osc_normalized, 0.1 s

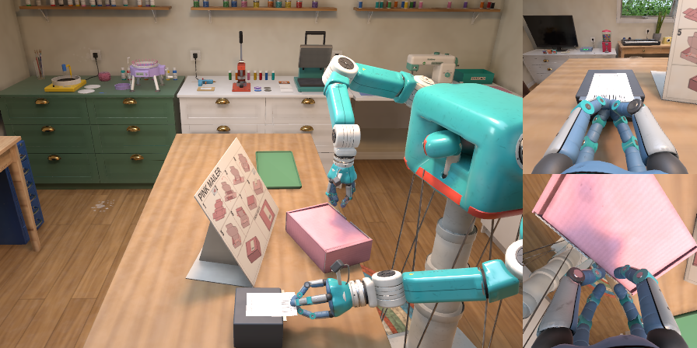R 430 -34 129, 0 1 -100, 16 -99 -1, 22, tips 0 -18 123, 17 0 124, 0 17 123, -18 0 124. L 687 304 79, 95 -24 -20, -4 -72 69, 0, tips 0 5 121, 6 0 123, 0 -5 123, -5 0 123. Base. Camera 965 1016 773, -24 -87 -43, -97 26 1

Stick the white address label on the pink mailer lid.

[0.000, 0.000, 0.000, 0.000, 0.000, 0.000, 0.65, 0.000, 0.000, 0.000, 0.000, 0.000, 0.000, 0.000, 0.000, 0.000, 0.000, 0.000, 0.000, 0.000, 0.000, 0.000, 0.000, 0.000, 0.000, 1.00, 0.000, -0.015, -0.021, -0.014, 0.000, -0.038, 0.000, 0.019, -0.038, 0.014, 0.000, -0.033, 0.000, 0.000, 0.000]
